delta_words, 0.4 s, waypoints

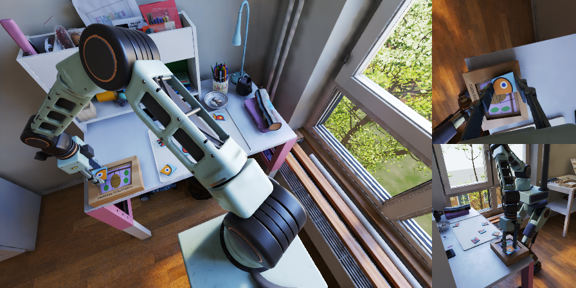R -452 654 321, -4 100 7, -41 -9 91, 56. Base. Head -22 55. Camera 728, 0 82 57, 100 0 0

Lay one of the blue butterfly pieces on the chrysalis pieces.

R down 9 close 4 B500500500
